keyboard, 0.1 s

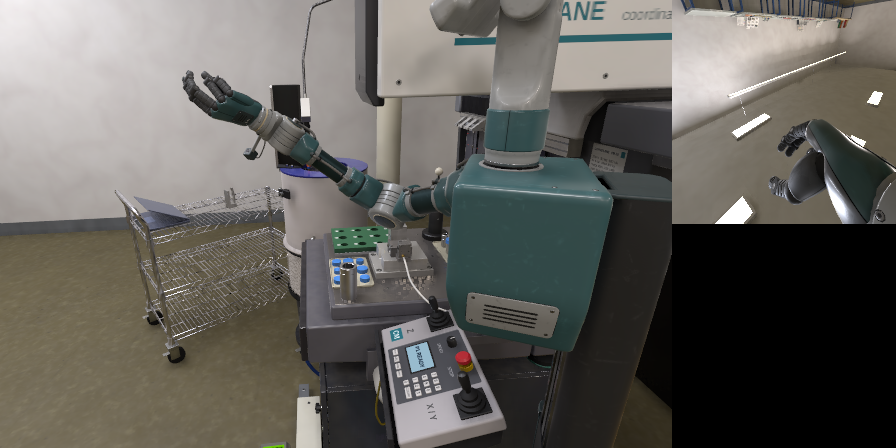R -291 -1 879, -62 -76 18, -36 7 -93, 38, tips 15 20 124, 23 73 125, 6 73 125, -10 40 66, -21 39 60. Base. Camera 610, -1 36 93, 100 3 0

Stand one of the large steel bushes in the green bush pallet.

> d2 f2 w22 k4 e1 l1
